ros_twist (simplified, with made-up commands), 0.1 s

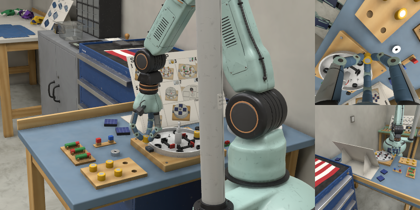R 344 57 88, -1 1 -100, 99 12 0, 18, tips 0 -18 146, 15 9 146, -14 8 146. Base. Camera -664 842 655, 73 -60 -34, -62 -78 4

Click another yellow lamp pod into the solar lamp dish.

twist: {linear: {x: 0.125, y: -0.185, z: 0.010}, angular: {x: -0.01, y: -0.03, z: 0.56}}
gripper: {position: 0.004}
thumb: {thumb_x: 0.000, thumb_y: 0.000, thumb_z: 0.000}
index: {index_x: 0.000, index_y: 0.000, index_z: 0.000}
middle: {middle_x: 0.000, middle_y: 0.000, middle_z: 0.000}
cmd_vel: {linear: {x: 0.000, y: 0.000}, angular: {z: 0.00}}
